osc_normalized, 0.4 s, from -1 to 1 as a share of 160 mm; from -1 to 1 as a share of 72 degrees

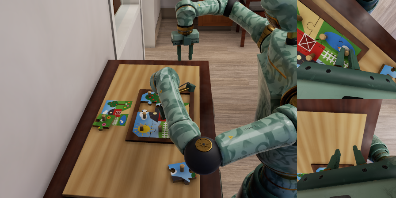R 435 -302 1027, -1 0 -100, -96 -26 1, 38. L 437 105 957, -22 -9 -97, -43 91 1, 13. Base. Camera 399 927 1655, 14 -81 -57, -99 -14 -5

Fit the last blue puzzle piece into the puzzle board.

[0.000, 0.000, 0.000, 0.000, 0.000, 0.000, 0.30, -0.003, -0.001, 0.039, 0.000, 0.000, 0.000, 0.30, 0.000, 0.000, 0.000]
